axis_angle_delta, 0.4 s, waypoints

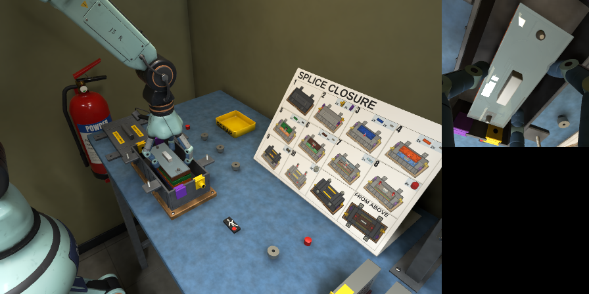R 362 -5 80, 0 0 -100, 100 -3 0, 75, tips 0 -41 147, 40 24 147, -41 27 146. Base. Camera 121 -600 581, 46 66 -60, 81 -59 -2

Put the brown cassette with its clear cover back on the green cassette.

position: 0.0 0.0 -0.4; thumb: 0.0 -0.1 0.0; index: 0.1 0.0 0.0; middle: -0.1 0.1 0.0
base: 0.0 0.0 0.0
